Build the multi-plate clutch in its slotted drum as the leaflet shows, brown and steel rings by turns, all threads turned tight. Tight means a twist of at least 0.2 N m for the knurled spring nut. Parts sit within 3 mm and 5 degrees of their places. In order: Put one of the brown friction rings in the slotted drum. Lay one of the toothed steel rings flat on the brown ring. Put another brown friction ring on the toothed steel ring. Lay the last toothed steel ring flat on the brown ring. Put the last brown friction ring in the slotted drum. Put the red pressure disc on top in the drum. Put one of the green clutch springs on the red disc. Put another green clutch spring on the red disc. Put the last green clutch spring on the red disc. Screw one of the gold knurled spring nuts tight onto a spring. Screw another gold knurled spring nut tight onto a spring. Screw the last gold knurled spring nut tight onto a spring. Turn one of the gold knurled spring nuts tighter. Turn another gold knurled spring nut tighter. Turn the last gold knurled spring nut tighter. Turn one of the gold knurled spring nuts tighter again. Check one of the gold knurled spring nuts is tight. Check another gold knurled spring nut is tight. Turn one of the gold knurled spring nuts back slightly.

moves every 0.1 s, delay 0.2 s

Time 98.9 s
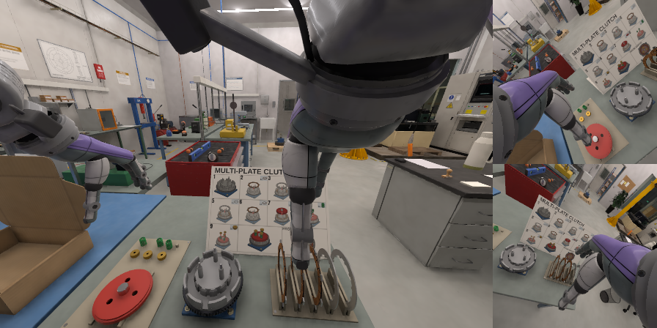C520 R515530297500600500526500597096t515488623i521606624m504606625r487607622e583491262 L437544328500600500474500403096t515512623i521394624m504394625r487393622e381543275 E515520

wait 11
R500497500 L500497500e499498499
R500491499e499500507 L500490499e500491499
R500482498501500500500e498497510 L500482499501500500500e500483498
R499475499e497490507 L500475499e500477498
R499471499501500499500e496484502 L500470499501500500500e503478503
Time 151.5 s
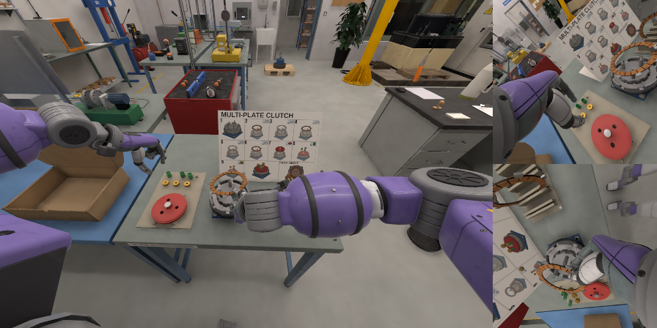C545 R491611332452528583514596475000t515539624i523551626m507552625r490543556e578558290 L429593347500600500455500411022t515479625i515428626m506457574r490460566e376527266 E514545

R500515500
R500511499
R500508499
R500505500
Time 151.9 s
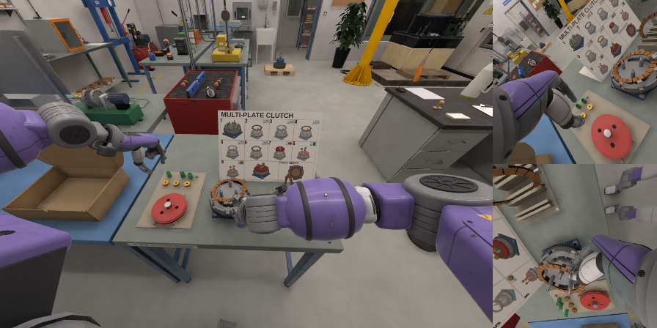C545 R491619332451532581515595472000t515539624i523551626m507552625r490544556e577561289 L429593347500600500455500411022t515479625i515428626m506457574r490460566e376527266 E514545

hold
hold
hold
R500500500t499493499i500499500m500499500
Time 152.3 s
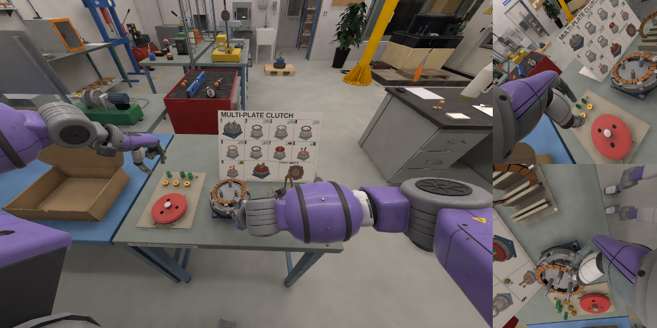C545 R491622332451532581515595472000t515539624i523552626m507552626r490544556e577563289 L429593347500600500455500411022t515479625i515428626m506457574r490460566e376527266 E514545

Rt500488500i500499500
Rt501489499i500500499
Rt500485499m500501500
Rt499491500i500501500m500501500
Rt498496501
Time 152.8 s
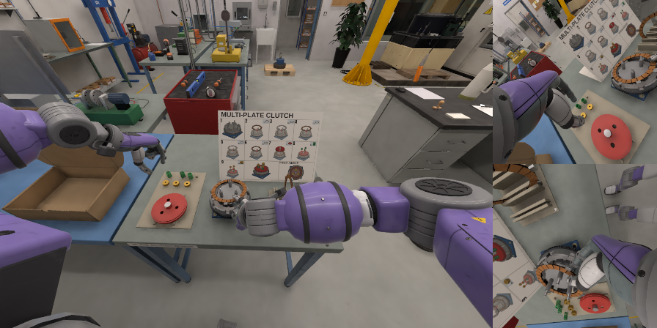C545 R491622332451532581515595472008t516528623i523551625m507551626r490544556e577563289 L429593347500600500455500411022t515479625i515428626m506457574r490460566e376527266 E514545

Rt499502501
hold
hold
R501501499
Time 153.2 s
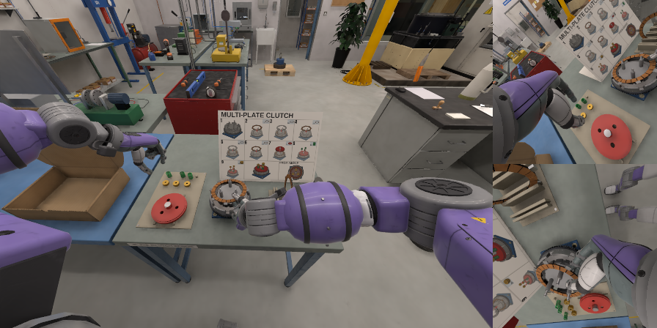C545 R491622332451532581515595472015t514523624i523552626m507552626r490544556e577563289 L429593347500600500455500411022t515479625i515428626m506457574r490460566e376527266 E514545

R502501497
R503503495
R504505493
R505506491
R507505489
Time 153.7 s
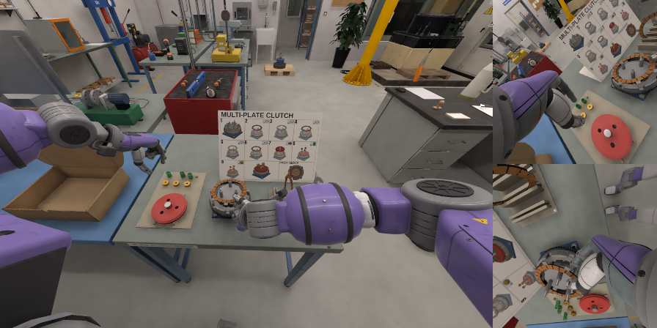C545 R492622330451532581515595472014t514524624i523552626m507552626r490544556e578563288 L429593347500600500455500411022t515479625i515428626m506457574r490460566e376527266 E514545

R509501488499501501500
R511496487498504503500
R515485487495509506500t499499500
R518476487492513510500
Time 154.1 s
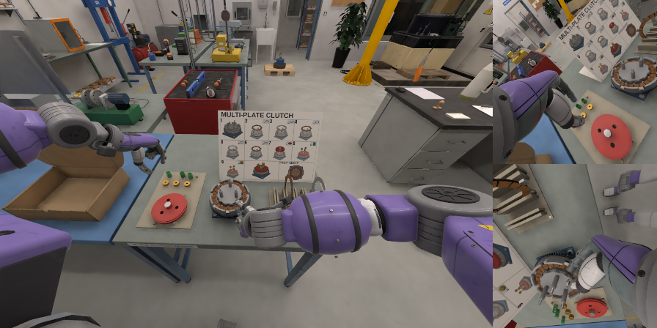C545 R494624326451532581515595472013t514524624i523552626m507552626r490544556e581565286 L429593347500600500455500411022t515479625i515428626m506457574r490460566e376527266 E514545

R522469490489517513500
R526468493487520515500
R531472497487522516500
R535478500487522516500
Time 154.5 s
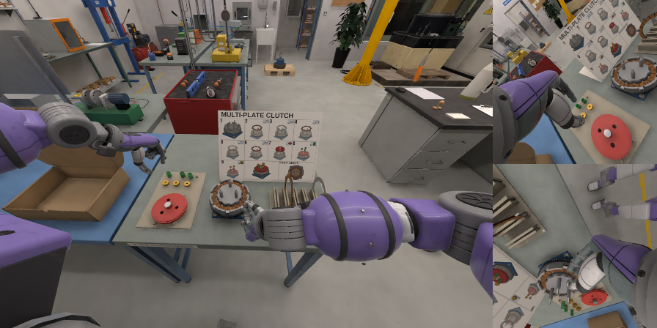C545 R502616321462535585497592461014t513523624i523552625m507552626r490544556e589563281 L429593347500600500455500411022t515479625i515428626m506457574r490460566e376527266 E514545

R539484502486522517500
R541488503486522517500
R542490504487522516500
R544490505487522516500
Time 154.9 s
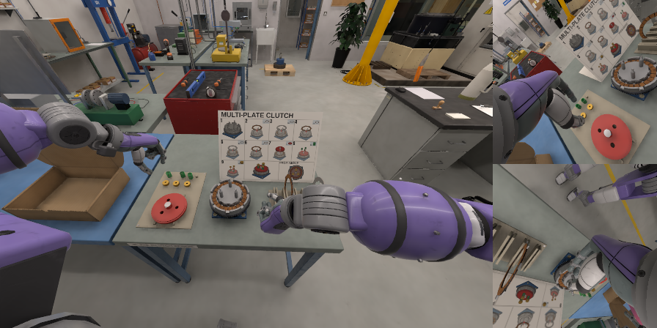C545 R517606320480545587462578450014t513523624i523552625m507552626r490544556e603558271 L429593347500600500455500411022t515479625i515428626m506457574r490460566e376527266 E514545

R543490505487521516500
R542490505487521516500
R543490506487522516500
R542492506487522516500
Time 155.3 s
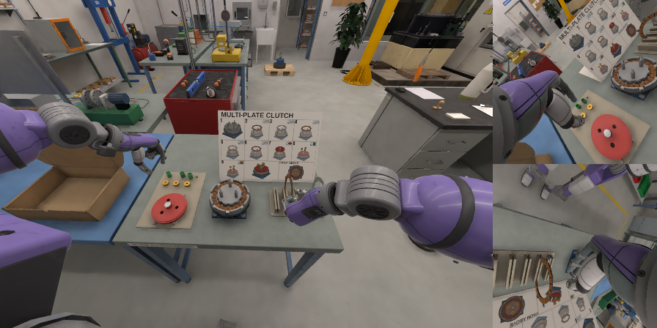C545 R535602322494558581431556454014t513523624i523552625m507552626r490544556e614552256 L429593347500600500455500411022t515479625i515428626m506457574r490460566e376527266 E514545

R539496508486522516500
R536502511486522517500
R530511516487521516500
R525517519488520515500
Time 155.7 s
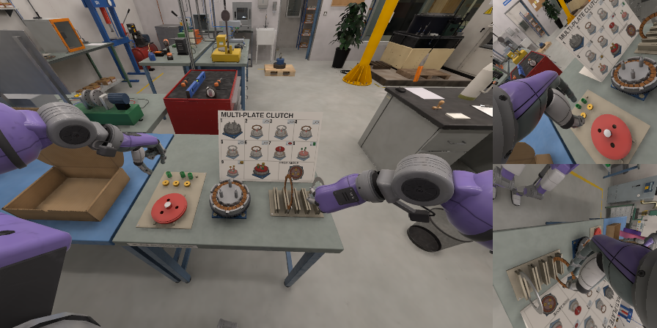C545 R553600324502573569409530472014t513523624i523552625m507552626r490544556e619548244 L429593347500600500455500411022t515479625i515428626m506457574r490460566e376527266 E514545

R519520519490517512500
R514519516492513510500
R508514511495508506500
R503509506498504502500
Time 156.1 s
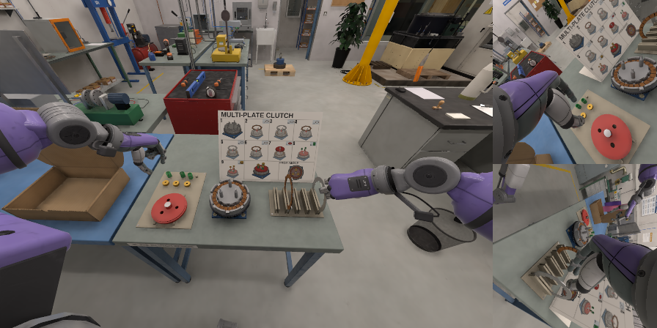C545 R564606330503584554400506496014t513523624i523552625m507552626r490544556e619550243 L429593347500600500455500411022t515479625i515428626m506457574r490460566e376527266 E514545

R501504503
hold
R500500500500500500500
hold
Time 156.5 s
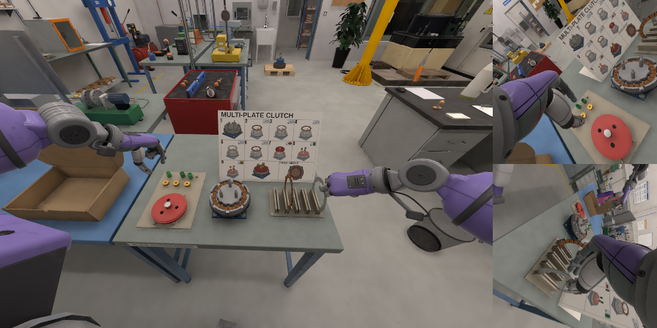C545 R566610333502587550400500504014t513523624i523552625m507552626r490544556e618553245 L429593347500600500455500411022t515479625i515428626m506457574r490460566e376527266 E514545

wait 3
Rt502510501i500509500m499509500r501495508
hold
R500501501t501508500r500497507
R500503502r499501504
R500505503
